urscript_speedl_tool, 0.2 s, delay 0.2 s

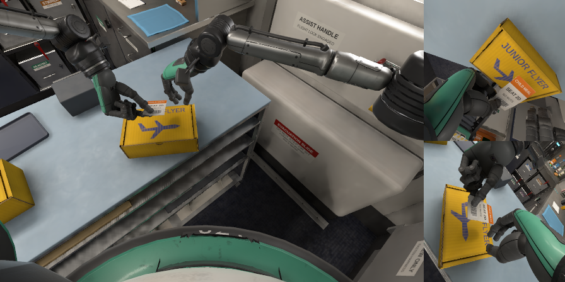R -84 410 399, 3 100 -1, -89 3 45, 12, tips 15 33 124, 24 60 126, 6 60 125, -10 40 66, -22 39 60. L -168 404 351, 89 41 -20, 45 -81 36, 0, tips 15 -43 124, 17 -54 125, 6 -45 65, -10 -43 57, -21 -42 52. Base. Head 4 56. Camera 558, 0 84 54, 100 0 0

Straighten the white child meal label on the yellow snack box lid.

speedl(in_tool([0.002, 0.002, 0.000, 0.00, 0.00, 0.00]), a=5) # right
rq_move(223) # right
set_thumb([0.000, 0.000, 0.000]) # right
set_index([0.000, 0.000, 0.000]) # right
set_middle([0.000, 0.000, 0.000]) # right
set_ring([0.000, 0.000, 0.000]) # right
set_little([0.000, 0.000, 0.000]) # right
speedl(in_tool([0.000, 0.000, 0.000, 0.00, 0.00, 0.00]), a=5) # left
rq_move(254) # left
set_thumb([0.000, 0.000, 0.000]) # left
set_index([0.000, 0.000, 0.000]) # left
set_middle([0.000, 0.000, 0.000]) # left
set_ring([0.000, 0.000, 0.000]) # left
set_little([0.000, 0.000, 0.000]) # left
set_base([0.000, 0.000, 0.00])
set_head([0.00, 0.00])
